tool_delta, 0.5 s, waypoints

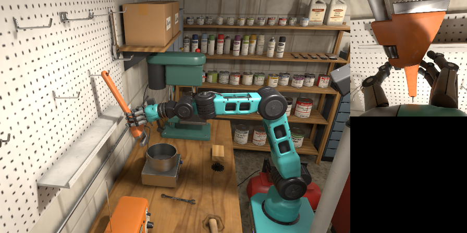R -175 433 895, -94 25 22, -22 4 -97, 53, tips 0 -41 122, 19 42 123, 0 27 123, -19 24 123. Camera 892, 0 44 90, 100 0 0

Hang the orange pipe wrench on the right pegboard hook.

R504502526500488501486t500534493i500480499m500482495r500482495
